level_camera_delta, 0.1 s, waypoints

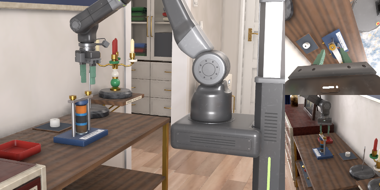R -218 246 1690, 0 100 0, 68 0 -73, 50. Base. Camera 476, 0 18 98, 100 0 0

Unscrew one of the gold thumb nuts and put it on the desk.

R501513500500500500490 B500500500
